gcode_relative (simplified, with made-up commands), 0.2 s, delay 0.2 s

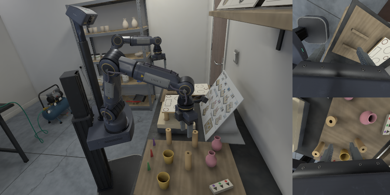R 386 -493 155, 0 -1 -100, 12 -99 1, 46. L 490 260 235, -1 -11 -99, 100 -4 0, 90. Base. Camera 136 -1043 644, 14 88 -45, 97 -21 -12

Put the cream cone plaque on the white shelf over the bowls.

T1 G91 G1 X-0.3 Y-1.4 Z-0.6
T2 G91 G1 X-0.4 Y-1.5 Z0.5
M100 (base) -16.5 -43.7 -1.5
